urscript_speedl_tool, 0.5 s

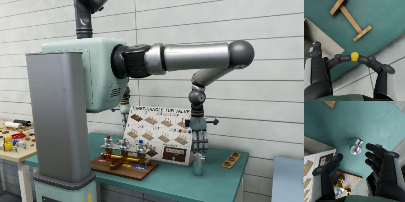R 199 410 1105, 1 100 -2, 5 -2 -100, 57, tips 0 -39 145, 23 36 147, 0 36 147, -23 36 147. L -182 431 1595, 3 100 -7, -23 7 97, 12, tips 0 16 128, 23 -86 142, 0 -14 130, -23 -78 145. Base. Camera 545, -1 17 99, 100 4 0

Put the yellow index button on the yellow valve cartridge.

speedl(in_tool([0.000, 0.000, 0.000, 0.00, 0.00, 0.00]), a=5) # right
rq_move(139) # right
set_thumb([0.000, 0.000, 0.000]) # right
set_index([0.000, 0.000, 0.000]) # right
set_middle([0.000, 0.000, 0.000]) # right
set_ring([0.000, 0.000, 0.000]) # right
speedl(in_tool([0.063, -0.069, -0.039, 0.00, 0.05, 0.70]), a=5) # left
rq_move(255) # left
set_thumb([0.000, 0.000, 0.000]) # left
set_index([0.000, 0.000, 0.000]) # left
set_middle([0.000, 0.000, 0.000]) # left
set_ring([0.000, 0.000, 0.000]) # left
set_base([0.000, 0.000, 0.000])
